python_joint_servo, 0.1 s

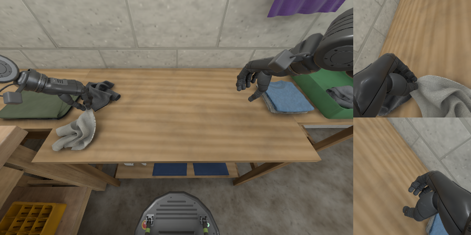R joints 102 66 -71 124 -100 79 -140, 452 -222 983, 0 0 -100, 94 34 0, 36, tips 15 21 125, 21 72 125, 4 72 125, -13 72 121, -27 74 109. L joints 59 73 -40 98 103 -74 -38, 474 356 883, 0 0 -100, -54 84 0, 1, tips 12 -37 125, 17 -54 126, 2 -52 126, -13 -47 121, -28 -49 109. Torso joints 196. Base. Head 0 46. Camera 143 1 1270, 59 0 -81, 0 -100 0
right.servo_j([1.777, 1.149, -1.244, 2.172, -1.739, 1.371, -2.446])
right.gripper.move(0.036)
right.move_thumb(0.015, 0.021, 0.125)
right.move_index(0.021, 0.072, 0.125)
right.move_middle(0.004, 0.072, 0.125)
right.move_ring(-0.013, 0.072, 0.121)
right.move_little(-0.027, 0.074, 0.109)
left.servo_j([1.033, 1.272, -0.702, 1.718, 1.806, -1.288, -0.669])
left.gripper.move(0.001)
left.move_thumb(0.012, -0.037, 0.125)
left.move_index(0.017, -0.054, 0.126)
left.move_middle(0.002, -0.052, 0.126)
left.move_ring(-0.013, -0.047, 0.121)
left.move_little(-0.028, -0.049, 0.109)
torso.move(0.196)
base.move(0.000, 0.000, 0.000)
head.move(0.001, 0.799)

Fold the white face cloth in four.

right.servo_j([1.777, 1.150, -1.244, 2.172, -1.738, 1.372, -2.447])
right.move_ring(-0.012, 0.072, 0.121)
left.servo_j([1.132, 1.243, -0.684, 1.776, 1.752, -1.351, -0.471])
left.gripper.move(0.000)
left.move_thumb(0.018, -0.070, 0.111)
left.move_index(0.020, -0.035, 0.118)
left.move_middle(0.005, -0.042, 0.121)
head.move(-0.002, 0.798)
